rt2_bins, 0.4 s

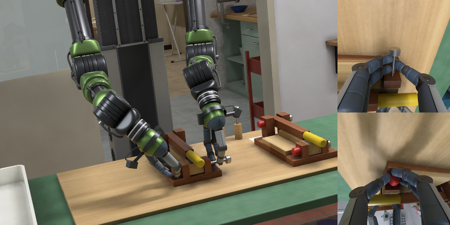R 660 -107 53, -23 48 -85, -93 -37 5, 7, tips 0 -14 145, 12 4 144, -12 17 147. L 656 27 59, 10 -1 -99, 99 -2 10, 2, tips 0 10 145, 12 -10 145, -12 -10 145. Base. Camera 2006 -485 586, -93 27 -26, 30 95 -12

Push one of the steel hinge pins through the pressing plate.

0 129 128 128 129 126 130 255 128 128 128 128 128 128 128 128 128 128 130 135 128 128 128 246 128 137 131 128 119 132 128 119 132 128 128 128
